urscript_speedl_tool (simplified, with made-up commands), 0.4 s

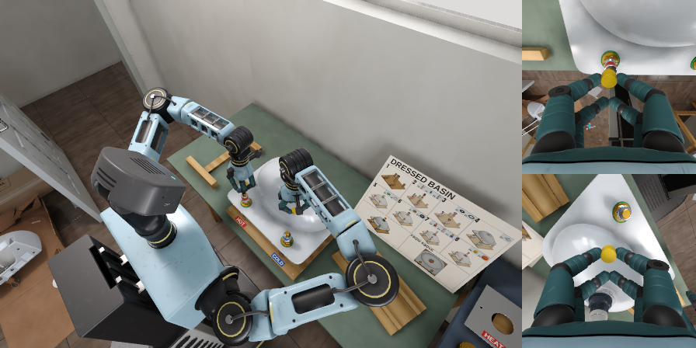R 53 747 408, 1 100 1, -100 1 -8, 15, tips 19 -16 130, 19 15 130, -19 7 127, -19 -6 127. L -126 777 508, -9 99 -8, 68 0 -73, 15, tips 19 16 131, 19 -16 131, -19 -7 128, -19 7 128. Base. Camera 1013, -6 81 58, 100 7 0

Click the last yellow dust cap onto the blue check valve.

right: speedl(in_tool([0.040, 0.044, 0.067, 0.00, 0.00, -0.05]), a=5)
right: rq_move(255)
right: set_thumb([0.000, 0.003, 0.000])
right: set_index([0.000, -0.005, -0.003])
right: set_middle([0.000, -0.004, -0.002])
right: set_ring([0.000, 0.005, -0.004])
left: speedl(in_tool([-0.028, 0.004, 0.019, 0.00, 0.00, 0.00]), a=5)
left: rq_move(254)
left: set_thumb([0.000, 0.000, 0.000])
left: set_index([0.000, 0.000, 0.000])
left: set_middle([0.000, 0.000, 0.000])
left: set_ring([0.000, 0.000, 0.000])
set_base([0.000, 0.000, 0.000])
